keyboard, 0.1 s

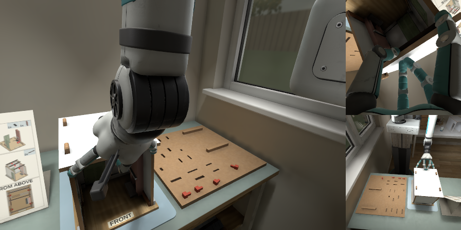R -123 221 343, -40 67 63, -34 -75 57, 9, tips 0 -25 149, 89 -32 145, 7 3 144, -4 4 144, -89 -30 145. Base. Camera 469, 2 36 93, 100 -5 0

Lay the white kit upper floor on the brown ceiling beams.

> i1 x2 ring -1 1 1
